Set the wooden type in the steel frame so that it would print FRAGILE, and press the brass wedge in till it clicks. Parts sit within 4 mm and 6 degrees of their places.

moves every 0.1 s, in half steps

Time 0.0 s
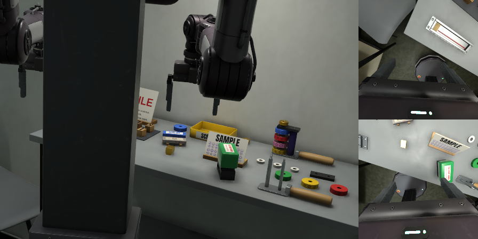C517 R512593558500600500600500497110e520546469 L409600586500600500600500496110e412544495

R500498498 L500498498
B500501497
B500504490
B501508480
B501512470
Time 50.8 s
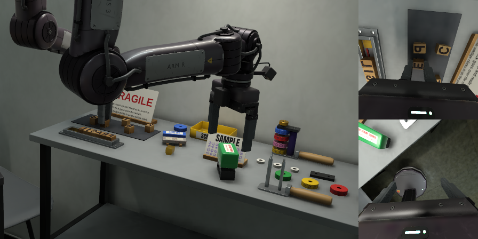C517 R531593507500600500554500416110e463546449 L447629631500600500546500589025e410546552

Le490500508
L500496498
L499470498
L497444495
L484450480
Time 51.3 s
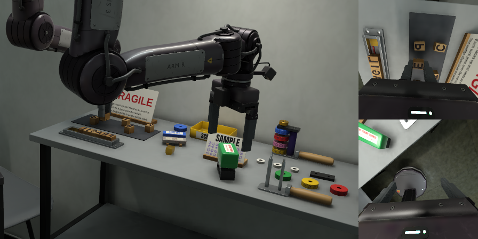C517 R531593507500600500554500416110e463546450 L446621630500600500546500589025e409546551

L472470461
L458486443
L450494433500498500500
L447500428
L449504430e466490435
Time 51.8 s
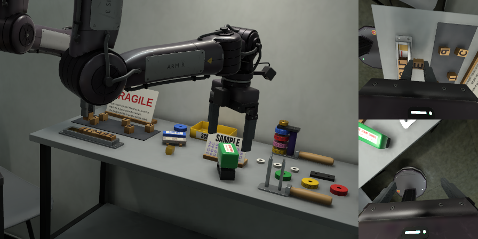C517 R531592507500600500554500416110e463546450 L434619614500600500545500589025e402546533

L458508443e471488450
L468510460
L483506477
hold
hold
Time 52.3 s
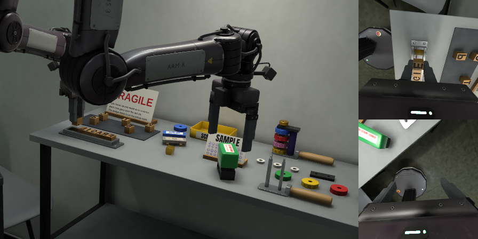C517 R531593507500600500554500416110e463546450 L429620607500600500545500589025e397544525

hold
L500512498500498500500
L499524498
L499524498
L500520498
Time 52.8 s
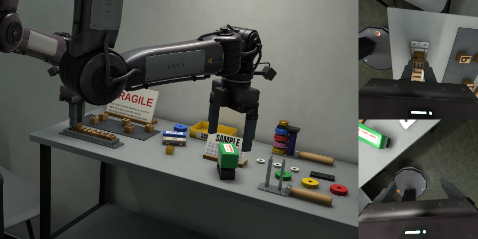C517 R531593507500600500554500416110e463546450 L429625606500600500545500589025e397544526

L502518499
L503514497
L503508497
L503504497
hold
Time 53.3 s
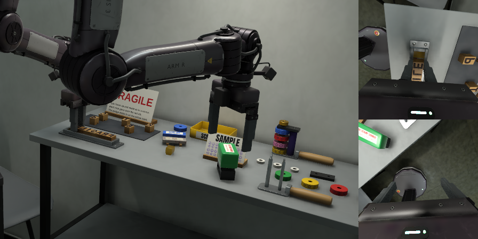C517 R531592507500600500554500416110e463546450 L429628606500600500544500590025e397544527

hold
L501502496500500500510
hold
hold
hold
hold
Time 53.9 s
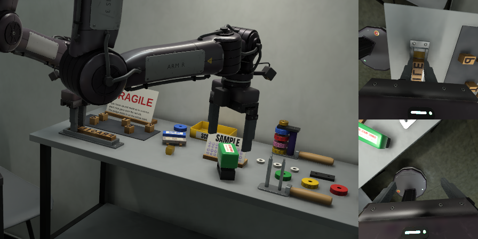C517 R531593507500600500554500416110e463546450 L430628606500600500544500590033e396544527

hold
L500486500
L500466500
L514462493
L541476483500498500500
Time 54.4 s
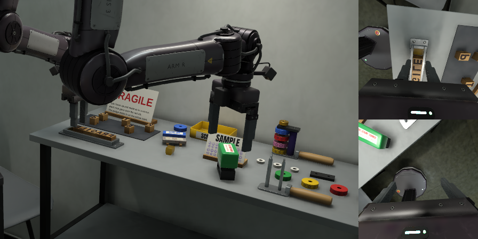C517 R531593507500600500554500416110e463546450 L431623606500600500544500590035e397544525

L569488475500496500500
L591492470500494500500
L600494466500494500500
L603498465500494498500
L603498465500494498500
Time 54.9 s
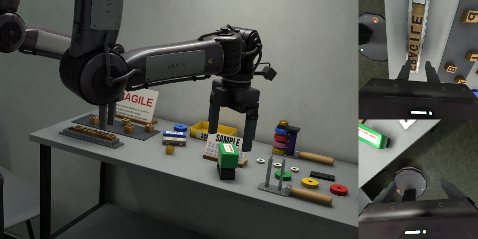C517 R531593507500600500554500416110e463546450 L455621598500600500540500592035e397545531

L604498467500494500500
L602498466500494500500
L602500466500494500500
L603504465
L603506465500496498500e568498532
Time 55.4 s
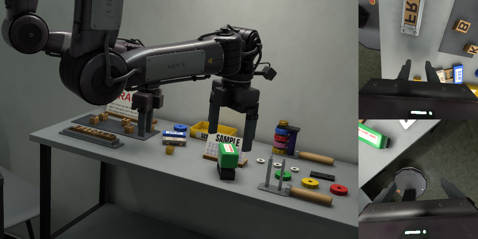C517 R531593507500600500554500416110e463546450 L484622589499600500535500594035e410546542

L592508468500494498500e566494526
L569510477
L542506485500498498500
L516502493
hold
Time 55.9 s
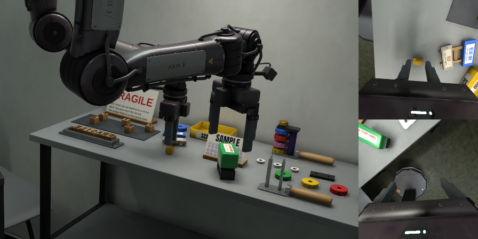C517 R532593507500600500554500416110e463546449 L501624584500600501532499595035e422545546

hold
hold
hold
hold
hold
hold
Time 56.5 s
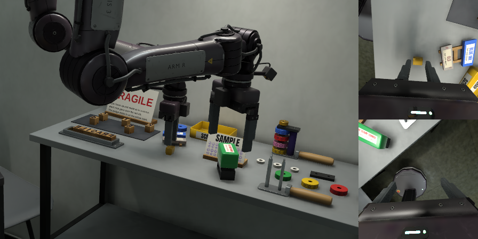C517 R532593507500600500554500416110e463546449 L501624584500600501532499595035e422545546

L498510500498500500500
L499522498
L499524498
L498518500
hold
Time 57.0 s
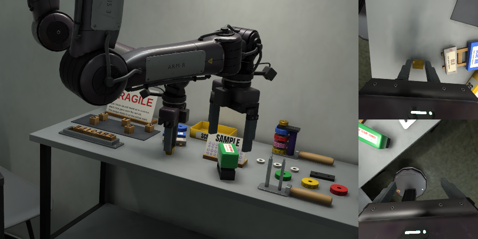C517 R532593507500600500554500416110e463546450 L501629584500600500532500595035e424545546

L498500500500500500500
hold
hold
L498498500500500500465
hold
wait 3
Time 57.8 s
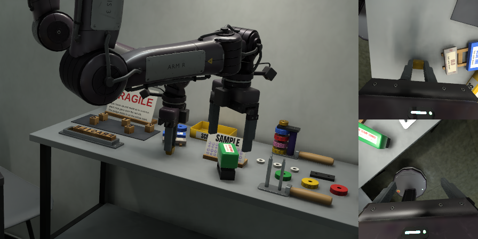C517 R531593507500600500554500416110e463546449 L500629584500600499532501595025e424544546

hold
L498482500
L498452500
L485446503
L458464511500502500500
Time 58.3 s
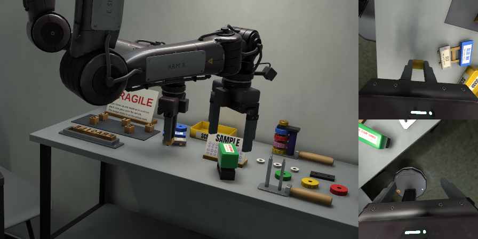C517 R532593507500600500554500416110e463546449 L498621585500600500532500595025e421545545

L431482521500504500500
L412488527500504500500
L402490531500504500500
L402494531500506500500
L402496531500506502500
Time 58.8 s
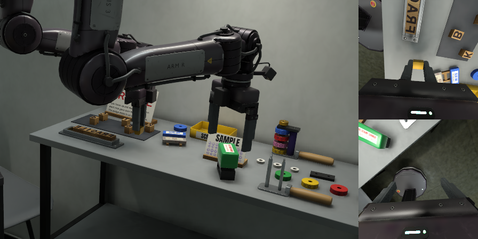C517 R531592507500600500554500416110e463546450 L474618593501600500537500593025e405546539

L404498531500504502500
L402500531500504500500
L402500531500504500500
L402500531500504500500
L402500531502506500500
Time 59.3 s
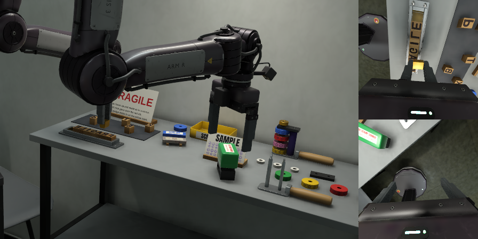C517 R531593507500600500554500416110e463546450 L447619601500600499541501591025e398545529

L402502531502506500500
L403506529500504502500e501498488
L416506526500504500500e505500497
L433506521e506500499
L458504513500502500500e506500501
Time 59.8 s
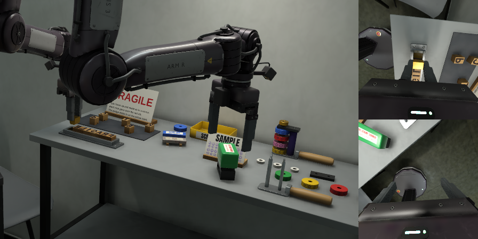C517 R531592507500600500554500416110e463546450 L425620608501600500544500590025e399544525

Le501502502
L496498499
hold
hold
hold
L500510498
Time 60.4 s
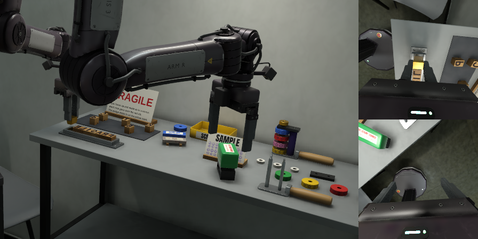C517 R531593507500600500554500416110e463546450 L424620609500600499545500590025e399544525

L502520499502500500500
L502524499
L499522498
L499516498
L500512498
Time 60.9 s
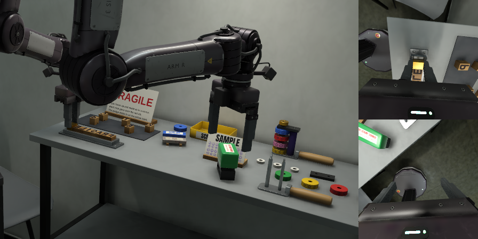C517 R531593507500600500554500416110e463546450 L424626609500600500545500590025e398544527

L500506500
hold
hold
L500500498500500500510
L500500498500500500508
hold
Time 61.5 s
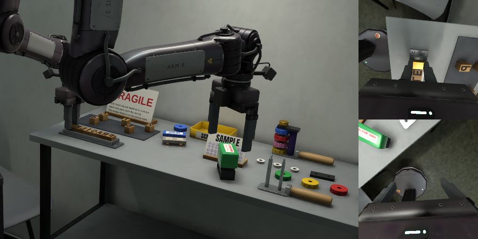C517 R531593507500600500554500416110e463546450 L424627609499600500545500590025e398544527

hold
hold
hold
L499496498
L499486498
L499478498
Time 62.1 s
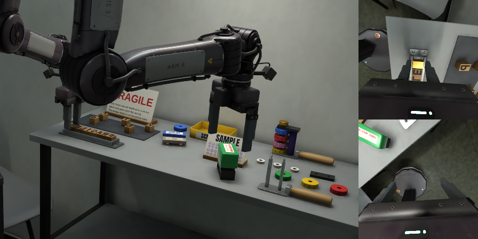C517 R531593507500600500554500416110e463546450 L425626609500600500545500589033e398544527

L498482500
hold
hold
L499500498
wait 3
L499498496
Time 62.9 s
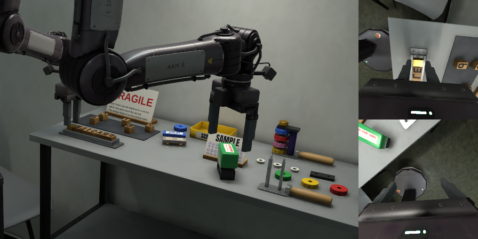C517 R531593507500600500554500416110e463546450 L424624609500600500545500590033e398544526

hold
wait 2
L500500500500500500467
hold
hold
L499498498
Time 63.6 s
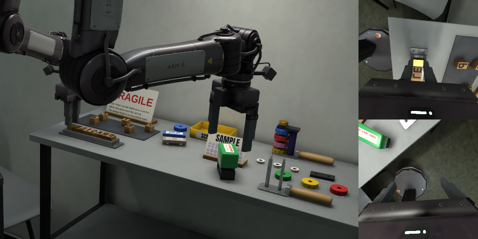C517 R531593507500600500554500416110e463546450 L425625609500600500545500589017e398544526

hold
hold
L498502500
L498510500
L498512501
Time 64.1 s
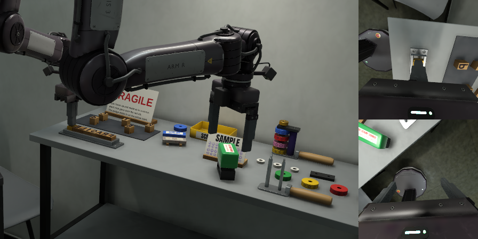C517 R531593507500600500554500416110e463546450 L424626609500600500545500590000e398544526

hold
hold
hold
L500512500
L500518500
L498526500
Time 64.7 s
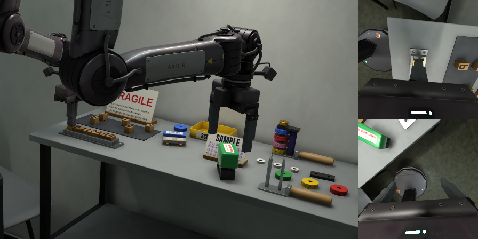C517 R531593507500600500554500416110e463546450 L424626609500600500545500589000e398544527

L498532500
L498534500
L500530500
L500518500
L500506500
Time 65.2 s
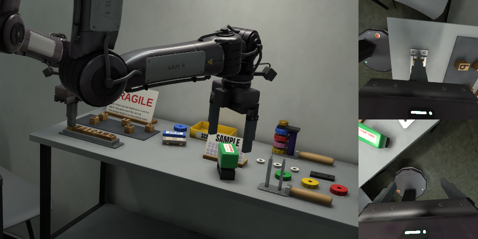C517 R531593506500600500554500416110e463547450 L424626609500600500545500589000e399545527

L500504500
hold
hold
hold
Le490498506
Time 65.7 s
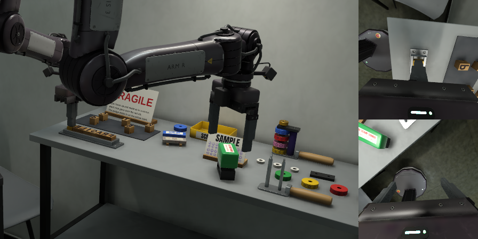C517 R531592507500600500554500416110e463547450 L424626609500600500545500589000e398545527

Le481498510
Le478500513
L500502500502500499540e478500515
L500482500502500499540e488498506
L500456500500500500540e506498493
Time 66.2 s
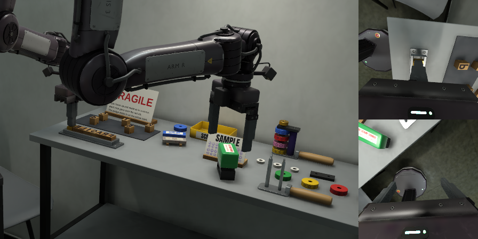C517 R531592507500600500554500416110e463546450 L424625609500600500545500589000e394544529

L499434498500500500540e523500483
L501428496500500500540
L499450498500500500540
L499482498500500500528
hold
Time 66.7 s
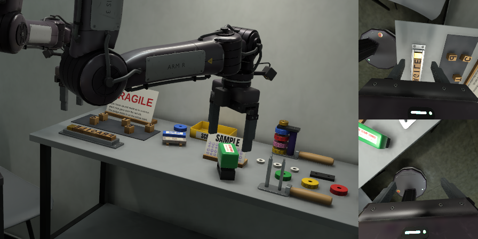C517 R531593507500600500554500416110e463546450 L425611609500600500545500590070e400544525

hold
hold
hold
hold
hold
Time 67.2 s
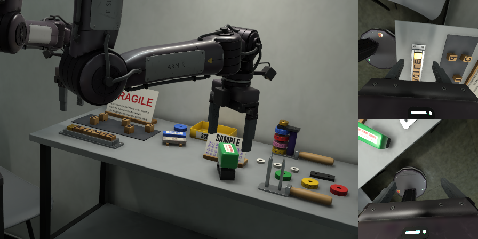C517 R531592507500600500554500416110e463546450 L424612609500600500545500590070e400544525

hold
hold
hold
hold
hold
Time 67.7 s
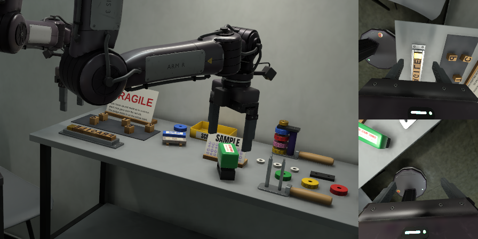C517 R531593507500600500554500416110e463546450 L424612609500600500545500590070e400544525

done
